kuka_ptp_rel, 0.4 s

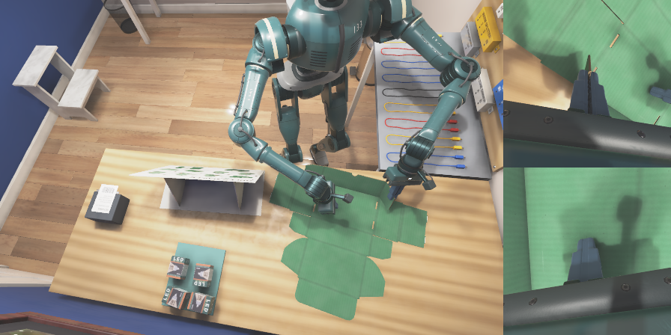R joints 71 35 -86 75 -90 58 -33, 570 -131 18, 16 40 -90, 93 -37 0, 0. L joints 79 24 -88 77 -108 59 48, 608 56 79, 38 -26 -89, -18 -96 20, 2. Torso joints 411. Base. Camera 787 -400 1035, -42 1 -91, 26 96 -11

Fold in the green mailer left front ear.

L: PTP_REL {A1 0.52, A2 -0.07, A3 -1.08, A4 1.70, A5 -1.08, A6 -0.81, A7 -5.97}
L: GRIP(0.3)
